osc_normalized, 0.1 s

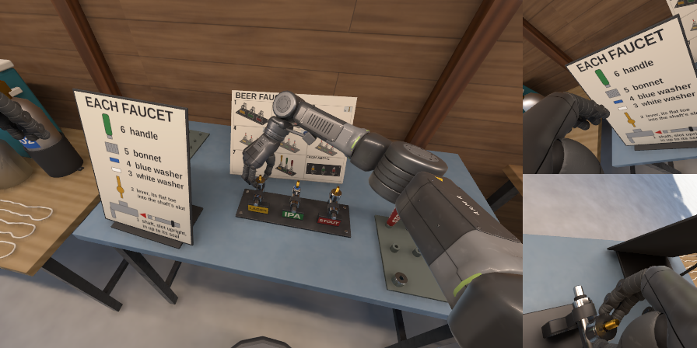R 524 -83 129, 0 -1 -100, -41 91 -1, 22, tips 14 29 124, 23 67 125, 6 65 125, -10 40 65, -21 39 58. L 342 271 423, 0 -1 -100, -100 0 0, 96, tips 15 12 123, 21 -106 124, 4 -106 125, -13 -107 122, -28 -104 102. Base. Head -9 45. Camera 73 -10 619, 69 -12 -71, -16 -99 0

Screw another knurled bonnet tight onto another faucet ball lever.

[-0.003, -0.001, -0.001, 0.003, 0.005, -0.296, 0.90, 0.000, 0.000, 0.000, 0.000, 0.000, 0.000, 0.000, 0.000, 0.000, 0.000, 0.000, -0.010, 0.000, 0.000, 0.000, -0.001, -0.003, 0.001, 0.000, 0.000, 0.000, -1.00, 0.000, 0.000, 0.000, 0.000, 0.000, 0.000, 0.000, 0.000, 0.000, 0.000, 0.000, 0.000, 0.000, 0.000, 0.000, 0.000, 0.000, 0.000, 0.000, 0.000]
